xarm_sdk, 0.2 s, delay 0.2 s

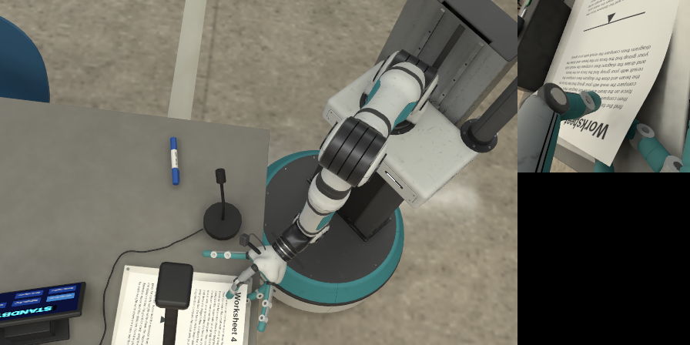R 574 72 41, 88 -2 -47, -46 16 -87, 20, tips 0 -18 146, 113 -37 129, 10 14 146, -10 15 147, -112 -37 129. Camera 902 262 1444, -38 -25 -89, -75 65 13
arm.set_servo_cartesian([573.5, 71.5, 40.5, -118.0, 7.8, -95.4])
arm.set_gripper_position(106)
arm.move_thumb(0.0, -17.9, 146.3)
arm.move_index(113.0, -36.8, 129.0)
arm.move_middle(10.1, 14.2, 146.3)
arm.move_ring(-10.3, 14.9, 146.8)
arm.move_little(-112.5, -36.6, 129.2)

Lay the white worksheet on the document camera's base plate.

arm.set_servo_cartesian([527.7, 72.0, 42.4, -118.1, 6.7, -99.0])
arm.set_gripper_position(208)
arm.move_thumb(0.0, -28.7, 146.3)
arm.move_index(113.1, -36.3, 128.8)
arm.move_middle(16.6, 23.7, 146.3)
arm.move_ring(-16.6, 23.3, 146.8)
arm.move_little(-113.1, -36.6, 128.6)
